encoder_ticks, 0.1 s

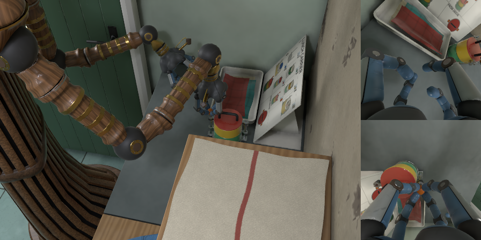R joints 33 32 -62 95 29 -108 -70, 658 -131 963, 0 0 -100, -26 97 0, 14, tips 0 -17 176, 17 0 175, 0 16 175, -17 0 175. L joints -30 -5 27 107 27 -68 138, 651 115 906, 52 -42 -74, 53 -52 67, 27, tips 0 19 171, 34 0 132, 0 -27 179, -34 0 132. Torso joints 541. Base. Camera 323 -1169 2155, 13 65 -75, 96 -27 -6
2419,2412,1345,3128,2382,814,1254,14,0,-17,176,17,0,175,0,16,175,-17,0,175,1705,1992,2356,3262,2356,1279,3618,27,0,19,171,34,0,132,0,-27,179,-34,0,132,541,0,0,2048

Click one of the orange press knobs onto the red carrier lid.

2420,2411,1345,3126,2381,816,1253,0,0,-4,168,-3,0,163,1,-3,163,3,1,162,1705,1992,2356,3262,2356,1279,3618,27,0,20,172,34,0,132,0,-27,180,-35,0,132,541,0,0,2048
